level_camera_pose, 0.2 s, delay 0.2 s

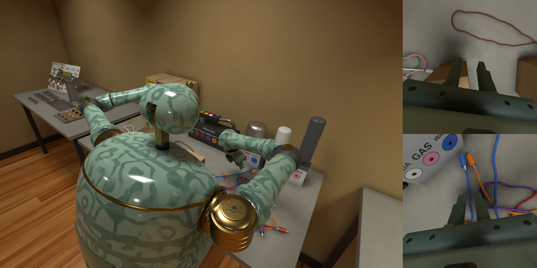R 225 654 795, 41 89 21, 48 -1 -88, 20. L -183 535 983, 21 97 13, 55 0 -84, 30. Base. Camera 732, 2 51 86, 100 -4 0
R556663449541589521548499412020 L454634496521597513555500416030 B500500500

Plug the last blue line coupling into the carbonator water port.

R560675451545586524548498413020
